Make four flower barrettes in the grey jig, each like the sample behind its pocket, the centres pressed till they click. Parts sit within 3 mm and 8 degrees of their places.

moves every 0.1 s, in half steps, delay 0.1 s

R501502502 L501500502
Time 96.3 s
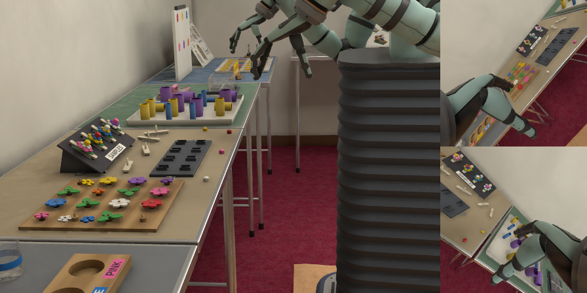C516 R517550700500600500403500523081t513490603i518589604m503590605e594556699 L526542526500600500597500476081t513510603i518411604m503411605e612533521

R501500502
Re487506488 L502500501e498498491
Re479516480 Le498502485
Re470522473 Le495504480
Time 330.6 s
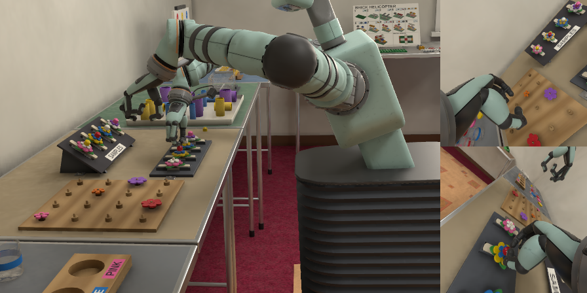C516 R466600610503600496460497409000t515529590i516545592m505537562e503551701 L453569550500600500599500485016t514480591i514441591m506464563e527532491

R504504501t500504500
R503506503t500505500
R501508502t500505500
R502512501t500505500
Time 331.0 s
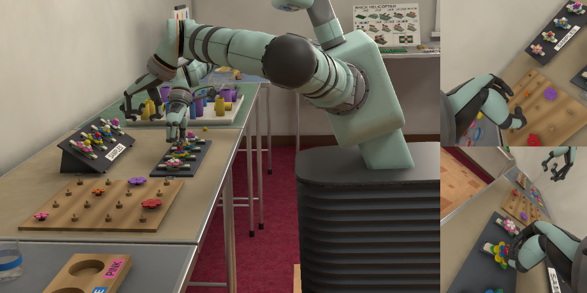C516 R466600610502600496460497409000t515533591i516543592m505537562e503551701 L453569550500600500599500485016t514480591i514441591m506464563e527532491

R504516501t500505497i501494496
R501520502t502512492i503487491m500500498
R501522502t504518487i505481485m500500497
R502522501t503519487
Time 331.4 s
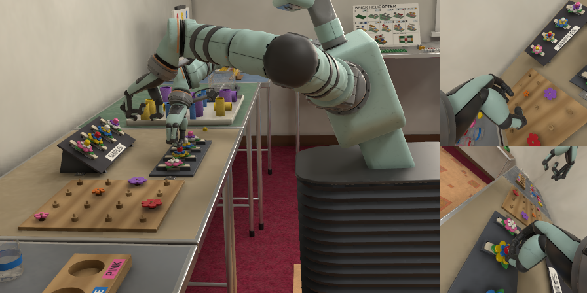C516 R466601610502600495460497409000t515534589i516542590m505537561e503552701 L454568550500600500599500485016t514480591i514441591m506464563e527532491

Rm500500497
hold
Rm500500497
hold
R501520502m500500497
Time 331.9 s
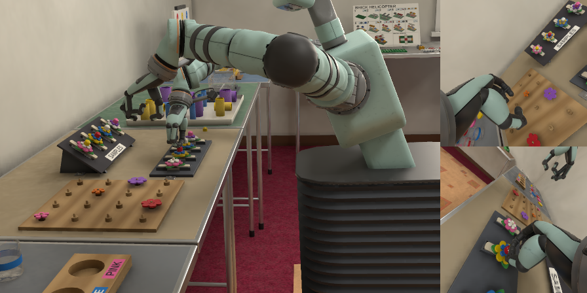C516 R466601610502600495460497409000t515534589i516542590m506537557e503552700 L453569550500600500599500485016t514480591i514441591m506464563e526532491

R501514502
R502506501m500500498
R502502501m500501498
R503496503
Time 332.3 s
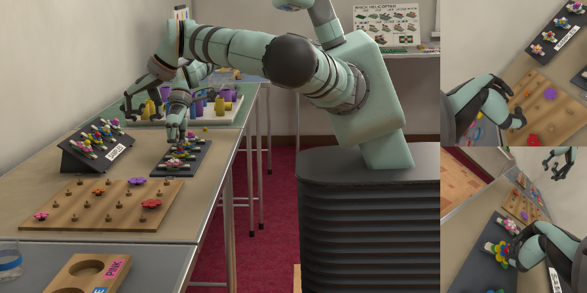C516 R466601610502600496460497409000t515534590i516542590m506537554e502552700 L453569550500600500599500485016t514480591i514441591m506464563e526532491

R504488501i504482485
R505480504
R507482519502502501500t502513491i502489491m500500502
R508488540502504501500t501499498i500504498m500498506
